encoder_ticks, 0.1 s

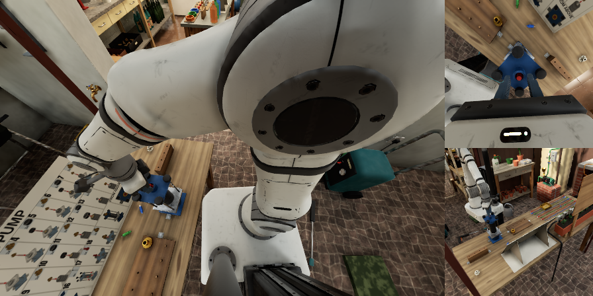R joints -76 8 121 0 51 130, 156 391 306, 0 0 -100, 80 60 0, 36. Torso joints 532. Base. Camera -8 146 788, 52 -3 -85, -5 -100 0
1181,2138,3427,2049,2629,3523,36,532,0,0,2048

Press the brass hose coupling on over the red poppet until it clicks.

1129,2141,3395,2049,2659,3574,36,532,0,0,2048
